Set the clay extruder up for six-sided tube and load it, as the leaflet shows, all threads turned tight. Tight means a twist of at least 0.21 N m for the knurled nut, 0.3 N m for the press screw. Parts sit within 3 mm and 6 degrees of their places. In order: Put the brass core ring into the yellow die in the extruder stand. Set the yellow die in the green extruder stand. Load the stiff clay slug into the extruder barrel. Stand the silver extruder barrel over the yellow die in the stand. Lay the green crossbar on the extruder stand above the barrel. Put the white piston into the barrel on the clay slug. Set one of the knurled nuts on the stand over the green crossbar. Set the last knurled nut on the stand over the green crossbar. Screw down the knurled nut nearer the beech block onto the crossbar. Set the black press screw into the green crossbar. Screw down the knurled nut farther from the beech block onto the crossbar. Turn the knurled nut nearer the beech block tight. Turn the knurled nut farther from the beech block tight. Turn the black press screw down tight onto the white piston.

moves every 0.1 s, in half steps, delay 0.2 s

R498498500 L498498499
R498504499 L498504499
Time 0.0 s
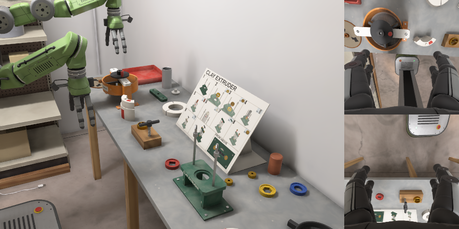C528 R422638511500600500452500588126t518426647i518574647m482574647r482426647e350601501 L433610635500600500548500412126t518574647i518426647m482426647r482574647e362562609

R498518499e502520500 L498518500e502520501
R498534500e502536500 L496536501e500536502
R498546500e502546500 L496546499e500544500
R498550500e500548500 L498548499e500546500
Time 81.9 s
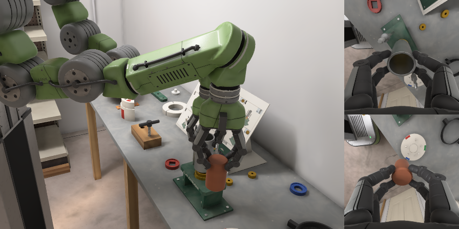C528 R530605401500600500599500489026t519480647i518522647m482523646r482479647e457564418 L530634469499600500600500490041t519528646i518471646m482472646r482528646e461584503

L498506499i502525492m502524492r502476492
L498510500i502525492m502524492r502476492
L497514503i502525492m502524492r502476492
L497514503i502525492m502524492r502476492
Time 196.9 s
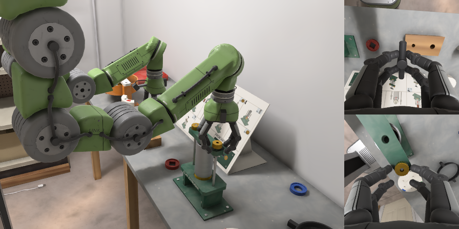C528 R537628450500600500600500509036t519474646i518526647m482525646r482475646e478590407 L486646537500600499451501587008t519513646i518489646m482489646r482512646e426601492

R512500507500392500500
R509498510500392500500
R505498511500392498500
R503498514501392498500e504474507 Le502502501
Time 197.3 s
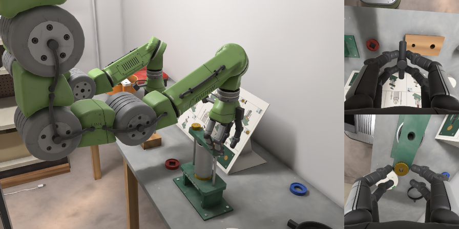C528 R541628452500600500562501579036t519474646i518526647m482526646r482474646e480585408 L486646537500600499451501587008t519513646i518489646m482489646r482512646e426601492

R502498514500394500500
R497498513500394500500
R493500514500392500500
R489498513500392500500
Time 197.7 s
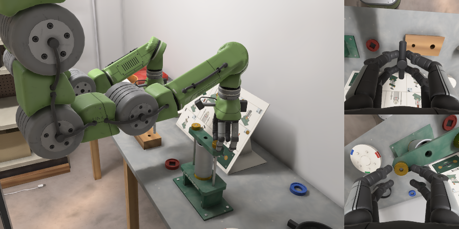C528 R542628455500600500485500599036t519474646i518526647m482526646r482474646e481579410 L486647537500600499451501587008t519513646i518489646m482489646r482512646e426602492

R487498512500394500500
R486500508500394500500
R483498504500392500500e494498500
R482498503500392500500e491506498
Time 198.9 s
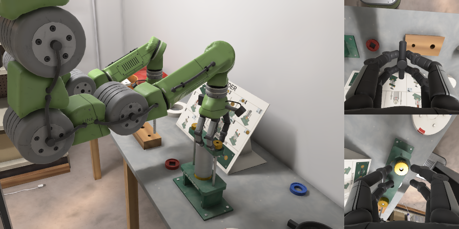C528 R533628457500600500449500414036t519474646i518526647m482526646r482474646e475578408 L486646537500600499451501587008t519513646i518489646m482489646r482512646e426602492

R497500482500392500500e498504492
R501498481500392500500e500502494
R504498483500400500500t500503500i500497500m500498500r500502500e503502495
R503500489500438500500t500508500i500491500m500492500r500508500e504502499
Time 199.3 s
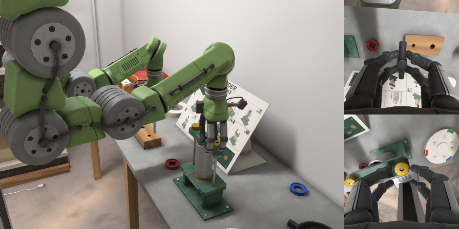C528 R533628453500600500528500404036t519474646i518526647m482526646r482474646e474580406 L486646537500600499451501587008t519513646i518489646m482489646r482512646e426602492

R501500496500478500500t500512500i500488500m500489500r500512500e502500501
Rt500510500i500489500m500489500r500511500
Rt500505498i500491497m500494498r500506498
Rt500510494i500482491m500488494r500511494
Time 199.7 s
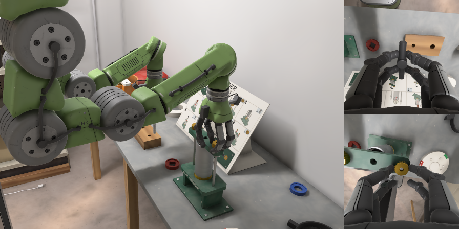C528 R534628452500600500562500422026t519480647i518521648m482519646r482482647e474580405 L486646537500600499451501587008t519513646i518489646m482489646r482512646e426602492

R498500499500508500500t500516492i500474487m500483491r500517491
R495498505500546500500t500516493i500475489m500486493r500514493
R493498512500586500500t500519493i500474489m500489495r500511495
R493498514500604500500m500491496
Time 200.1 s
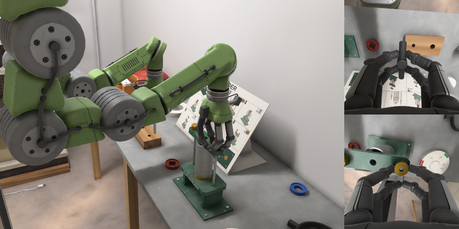C528 R534628452500600500556500417024t519480646i518520646m482506641r482494641e474580405 L486646537500600499451501587008t519513646i518489646m482489646r482512646e426602492

R496496516500608498500r500509496
R500498515500608498500
R503498514500608500500
R507498513502608500500
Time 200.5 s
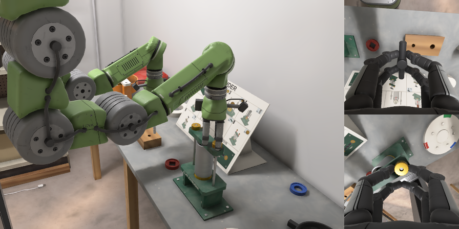C528 R533628456500600499482499402024t519481646i518520646m482506641r482494641e475584407 L486646537500600499451501587008t519513646i518489646m482489646r482512646e426602492

R509498510500608500500e516506512
R510498508500608500500e515498511
R514498505500608500500e515502511 Le502498501
R515498500500608500500e514500507
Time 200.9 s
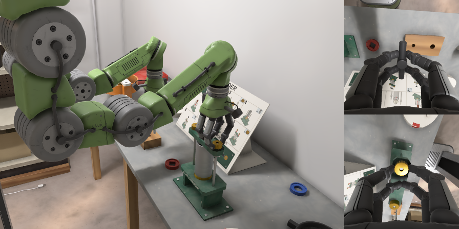C528 R535628459500600500416500446024t519480646i518520646m482506641r482494641e478587410 L486646537500600499451501587008t519513646i518489646m482489646r482512646e426602492

R514498498500608500500e514502507 Le502496501
R513498495500608498500e511502503
R512498491500608498500e511502503 Le502496501
R510498489500608500500e510500499
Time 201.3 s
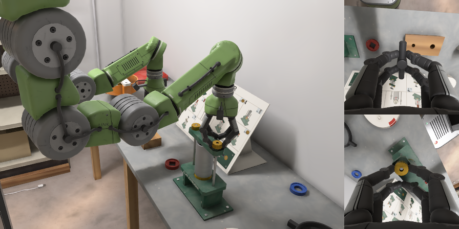C528 R538628459500600500403500525024t519480646i518520646m482506641r482494641e481587412 L486647537500600499451501587008t519513646i518489646m482489646r482512646e426601492

R509498485500608500500e507498496
R506498484500608500500e505498495
R502498483500608500500e502498493
R499498482502608500500e500502492
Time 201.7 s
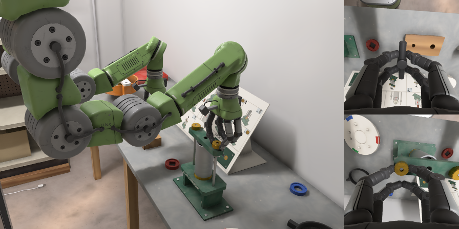C528 R541628457500600500452501588024t518481646i518520646m482506641r482494641e482587412 L486647537500600499451501587008t519513646i518489646m482489646r482512646e426601491

R496498483502608500500e498502492
R492498484500606500500e496502493
R490498484500608500500e495502495
R486498487500608500500e492500494
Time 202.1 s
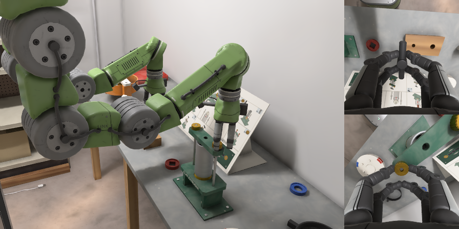C528 R542628453500600500531500595024t518481646i518520646m482506641r482494641e482588410 L486646537500600499451501587008t519513646i518489646m482489646r482512646e426601491

R485498489500608500500e490496492 Li500522489r500477489e505508503
R483498492500608500500e490500492
R482498494500608500500t500514495i500480493m500493497r500507497
R481498499500608500500t500505499i500493498m500498499r500502499
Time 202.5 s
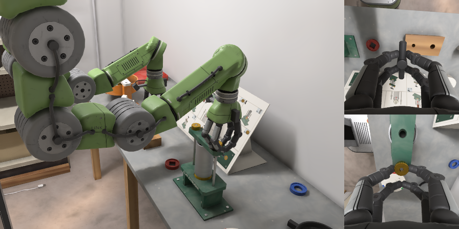C528 R539628450500600500591500542024t518481646i518520646m482506641r482494641e479588408 L486647537500600499451501587008t519513646i518489646m482489646r482512646e426601492

R482498501500600500500t500499500i500501500m500501500r500499500
R488498501500562500500t500499500m500501500r500499500
Rt500498500i500501500m500502500r500498500
R500498498500502500500t500498500i500501500m500502500r500498500
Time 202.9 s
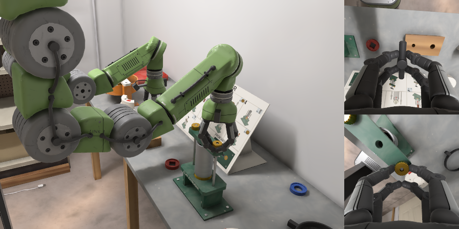C528 R536628450500600500595500469027t518479647i518522647m482507642r482493642e477591407 L486646537500600499451501587008t519513646i518489646m482489646r482512646e426602492

Rt500494499i500504499m500508501r500492501
Ri500505499m500513503r500487503
Rt500497500i500502500m500514504r500486504
Rm500511503r500489503
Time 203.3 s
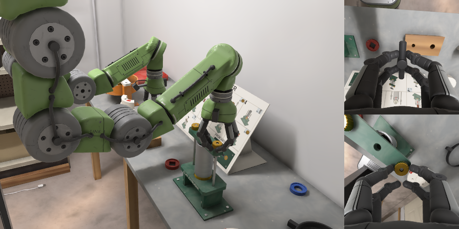C528 R536628450500600500594500465034t518475646i518525647m482512642r482489642e478592407 L486646537500600499451501587008t519513646i518489646m482489646r482512646e426602492

R501500498500476500500m500507502r500493502
R509500496500432500500t500501500
R514500497500404500500m500502501
R515498500500394500500
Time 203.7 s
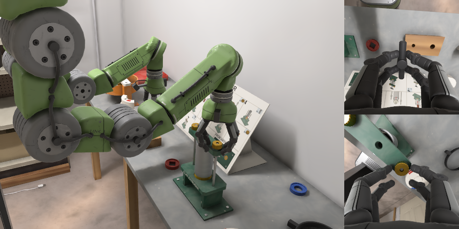C528 R536628450500600499598500480037t518473647i518526647m482524646r482476646e478592407 L486646537500600499451501587008t519513646i518489646m482489646r482512646e426602492

R513498503500392500500
R514498505502392500500e507474504 Le502502501
R511498510502394500500
R507498513500394500500
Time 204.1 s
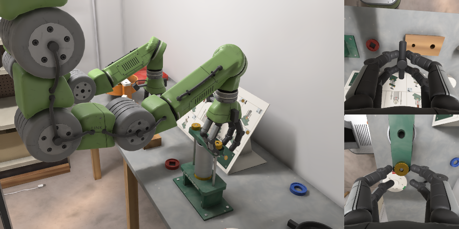C528 R540628451500600499583501556036t518474647i518526647m482526647r482475646e479588408 L486646537500600499451501587008t519513646i518489646m482489646r482512646e426602492

R503500514500392500500
R502498514500392500500
R500498515500394500500
R495498514502394500500
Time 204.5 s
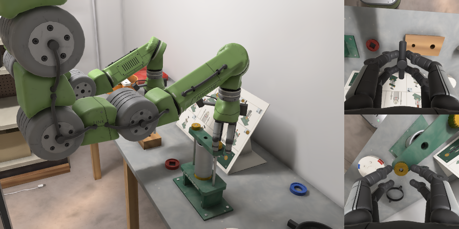C528 R542628454500600500515500599036t518474647i518526647m482526647r482475646e481583409 L486647537500600499451501587008t519513646i518489646m482489646r482512646e426602492

R491498513502392500500e497476503 Le502502501
R488498511500394500500
R486498510500394500500
R485500506500394500500
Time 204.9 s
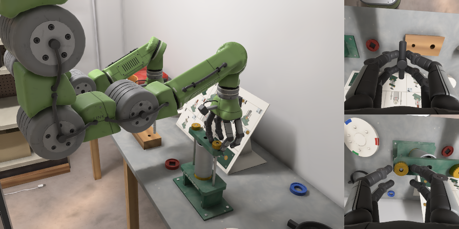C528 R541628457500600500439500579036t518474647i518526647m482526647r482475646e481578410 L486646537500600499451501587008t519513646i518489646m482489646r482512646e426602492

R485498504500392500500e491500498
R482498501502392500500e491508498
R481500497500394500500e491510496
R482498494500392500500e490510494 Le500492500
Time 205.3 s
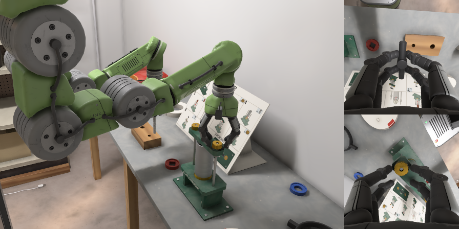C528 R538628459500600500400500509036t518474647i518526647m482526647r482475646e479575411 L486647537500600499451501587008t519513646i518489646m482489646r482512646e426603492

R485498491500392500500e492512494
R486498487500394500500e492510492
R486500485500394500500e492508492
R492498484500392500500e494508491
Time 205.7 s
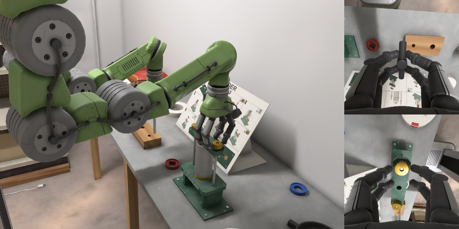C528 R534628458500600500425500434036t518474647i518526647m482526647r482475646e476578409 L486647537500600499451501587008t519513646i518489646m482489646r482512646e426602492

R494500483500392500500e496506493
R497500482500392500500e498506492
R501498481500392500500e500506494
R504498483500394500500e503504495 Le500494500
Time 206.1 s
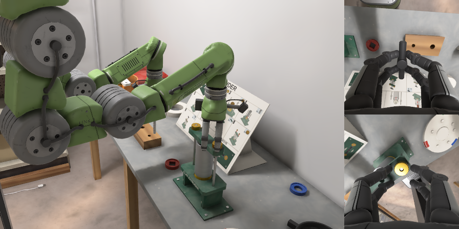C528 R533628455500600500497500400036t518474647i518526647m482526647r482475646e474580407 L486646537500600499451501587008t519513646i518489646m482489646r482512646e426602492

R503500487500418500500t500505500i500494500m500494500r500505501
R500500492500460500500t500511500i500488500m500489500r500510501
Rt500512500i500488500m500488500r500512500
Rt500504499i500493498m500494498r500506498
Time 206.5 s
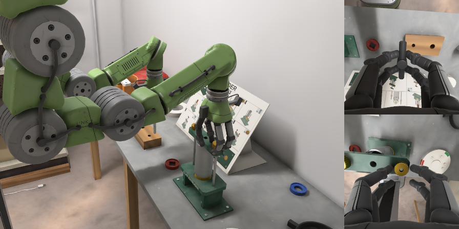C528 R534628452500600500559500419031t518477647i518524647m482523647r482476647e474580405 L486646537500600499451501587008t519513646i518489646m482489646r482512646e426601492

Rt500509495i500484492m500489494r500511494
Rt500516492i500475487m500483490r500517490
R499498502500524500500i500475488m500484492r500516492
R494496510500568500500t500519493i500474489m500488495r500512495
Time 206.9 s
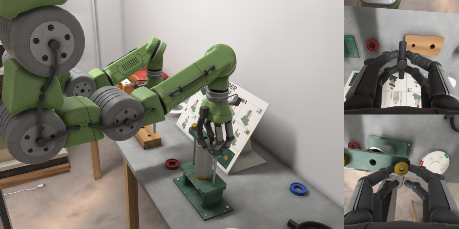C528 R534628452500600500561500420025t518479647i518520647m482511643r482489644e473580405 L486646537500600499451501587008t519513646i518489646m482489646r482512646e426602492

R493496514500598500500
R496496516500606498500m500491497
R500496515500608498500
R502496514500608500500
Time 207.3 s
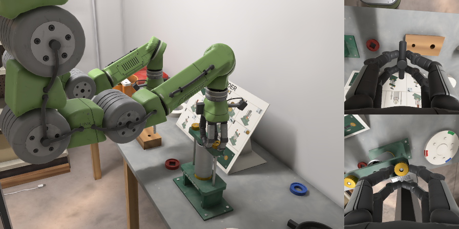C528 R533628454500600500511500401024t518480646i518520646m482506641r482494641e474582406 L486646537500600499451501587008t519513646i518489646m482489646r482512646e426602492

R505496513500608500500
R509496510500608498500
R510496508500608498500
R512496505502608500500e516506512
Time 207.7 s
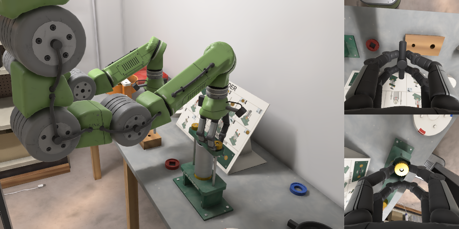C528 R534628458500600499435499424024t518481646i518520647m482506642r482494642e477586409 L486647537500600499451501587008t519513646i518489646m482489646r482512646e426602492

R513496503502608500500e515496509
R514496498500608500500e514494507
R514496497500608500500e514498505
R513496493500608500500e513498503
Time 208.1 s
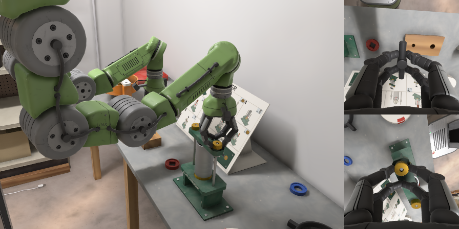C528 R537628459500600500400500496024t518480646i518520646m482506642r482494642e480588411 L486646537500600499451501587008t519513646i518489646m482489646r482512646e426602492

R512496489498606500500e511496501
R509496487498608500500e510498499
R507496486500608498500e507500496
R504496483500608500500e505500495
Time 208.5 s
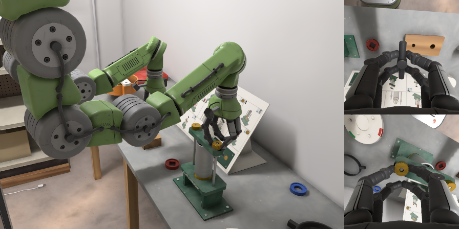C528 R540628458500600500428500570024t518481646i518520646m482506642r482494642e482588412 L486646537500600499451501587008t519513646i518489646m482489646r482512646e426602492

R502496483500608500500e502496493
R497496482500608500500e500498492
R496496483500608500500e496500493
R492496484500608500500e496500493
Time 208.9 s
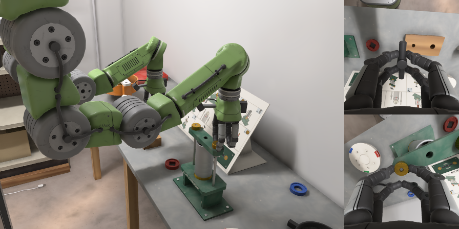C528 R542628454500600500502500600024t518480647i518520647m482506642r482494642e482588411 L486646537500600499451501587008t519513646i518489646m482489646r482512646e426602492

R488496485500608500500e492500494
R486496487500608500500e492500494
R485496489500608500500e490494492 Le502500501
R483496492502608500500e491502496
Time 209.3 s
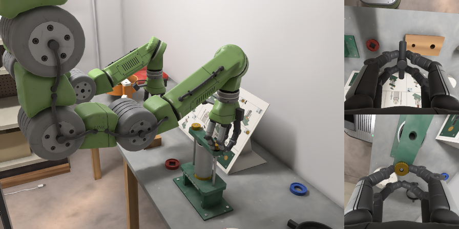C528 R540628451500600500575500566024t518481646i518520647m482506642r482494642e480588408 L486647537500600499451501587008t519513646i518489646m482489646r482512646e426602492

R483496496502608500500t500509497i500486496m500495498r500505498e493510496
R482496501500608500500t500499500i500499500m500499500r500501500e496516501 Le502500501
R486496502500582500500i500501500m500501500r500499500
R492496500500540500500t500499500i500501500m500502500r500499500
